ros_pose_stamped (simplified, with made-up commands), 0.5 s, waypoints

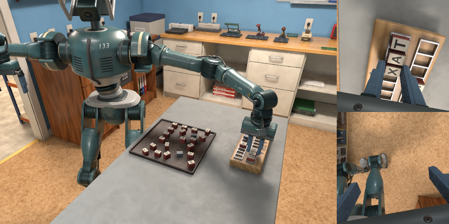R 270 -310 1076, 0 0 -100, 0 -100 0, 110. L 396 680 920, -2 0 -100, -40 -92 0, 25. Base. Camera 1124 431 1488, -86 -8 -50, -9 100 -1
right_pose: {position: {x: 0.2705, y: -0.3098, z: 1.0756}, orientation: {x: -1.000, y: 0.000, z: 0.000, w: 0.000}}
right_gripper: {position: 0.1100}
left_pose: {position: {x: 0.3963, y: 0.6796, z: 0.9197}, orientation: {x: -0.979, y: 0.203, z: 0.008, w: 0.000}}
left_gripper: {position: 0.0254}
base: {forward: 0.0000, left: 0.0000, turn_left: 0.000}

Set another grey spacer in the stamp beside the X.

right_pose: {position: {x: 0.2706, y: -0.3096, z: 1.0757}, orientation: {x: -1.000, y: 0.000, z: 0.000, w: 0.000}}
left_pose: {position: {x: 0.3962, y: 0.6796, z: 0.9310}, orientation: {x: -0.979, y: 0.203, z: 0.009, w: -0.001}}
left_gripper: {position: 0.0319}
base: {forward: -0.0002, left: 0.0001, turn_left: 0.000}
